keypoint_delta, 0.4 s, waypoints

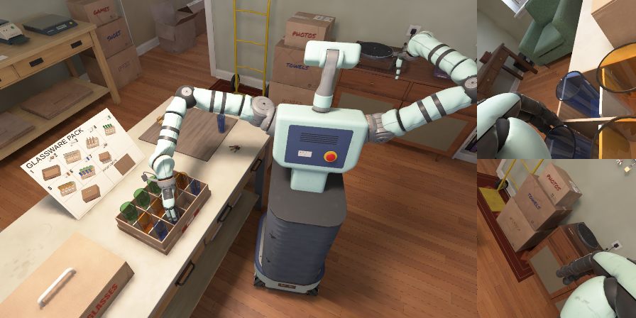R 710 614 1153, 0 100 0, 16 0 99, 81, tips 13 -10 103, 18 89 104, 3 90 105. L -269 885 584, 2 100 1, -29 -1 96, 46, tips 13 -8 105, 18 -67 106, 3 -67 106. Base. Camera 1768, -1 71 70, 100 1 0

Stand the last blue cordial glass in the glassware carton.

R500500500 L507444528494499521506499477t500509500i500487500m500487500 B500500500
